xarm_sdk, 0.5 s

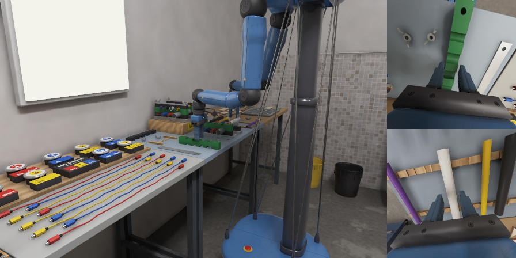R 443 -462 61, 0 0 -100, 100 1 0, 40. L 390 137 54, 0 0 -100, 0 100 0, 35. Base. Camera -359 1423 456, 51 -83 -23, -86 -52 -1
right.set_servo_cartesian([442.9, -462.2, 61.4, -180.0, 0.0, 90.4])
right.set_gripper_position(358)
left.set_servo_cartesian([390.5, 136.5, 54.0, 180.0, 0.2, -179.8])
left.set_gripper_position(315)
base.move(0.0, 0.0, 0.0)

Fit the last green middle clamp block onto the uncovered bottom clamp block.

right.set_servo_cartesian([443.2, -462.3, 61.2, -180.0, 0.0, 90.4])
left.set_servo_cartesian([391.1, 136.4, 31.8, 180.0, 0.3, -179.8])
